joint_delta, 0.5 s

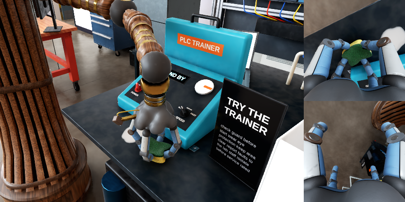R joints -43 104 80 117 74 92 14, 573 -365 302, 0 0 -100, 0 100 0, 195, tips 0 -110 179, 109 0 179, 0 109 179, -109 0 179. L joints 45 81 -92 56 84 -82 56, 839 481 29, 0 0 -100, -72 -70 0, 60, tips 0 40 178, 32 0 175, 2 -40 177, -40 0 177. Torso joints 399. Camera 1338 266 546, -79 33 -53, 38 92 0

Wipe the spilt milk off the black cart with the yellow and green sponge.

R500501499500499501500500 L564496481652482496632483t500494498i498500500m498510497r508500497 T499
